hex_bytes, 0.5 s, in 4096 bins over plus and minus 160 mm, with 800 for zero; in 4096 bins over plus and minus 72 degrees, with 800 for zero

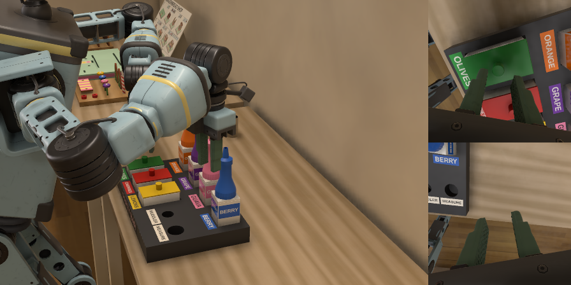R -13 537 1035, 0 100 0, 62 0 -78, 31. L -200 709 1458, 1 100 4, 98 0 -20, 31. Base. Camera 829, 0 43 90, 100 1 0

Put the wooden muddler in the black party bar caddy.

800800800800800800B87800800800800800800B8277B6836C2
